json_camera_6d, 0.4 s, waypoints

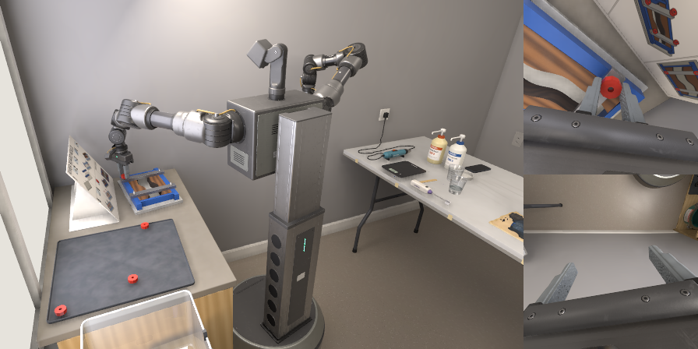R 248 -334 1935, -4 89 45, -78 26 -57, 110. L -671 2 1680, -4 89 46, -86 -26 44, 29. Base. Camera 869, 4 -89 -45
{"right": {"position": [0.248, -0.334, 1.935], "rotation": [0.621, 0.374, -0.688, -0.783, 0.256, -0.567], "gripper": 0.110}, "left": {"position": [-0.671, 0.002, 1.680], "rotation": [-0.510, 0.376, -0.774, -0.859, -0.261, 0.440], "gripper": 0.029}, "base": [0.000, 0.000, 0.000]}

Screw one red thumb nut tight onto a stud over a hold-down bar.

{"right": {"position": [0.248, -0.334, 1.935], "rotation": [0.621, 0.375, -0.688, -0.783, 0.256, -0.567], "gripper": 0.110}, "left": {"position": [-0.671, 0.002, 1.680], "rotation": [-0.996, 0.009, -0.091, -0.085, -0.456, 0.886], "gripper": 0.023}, "base": [-0.001, 0.000, 0.000]}
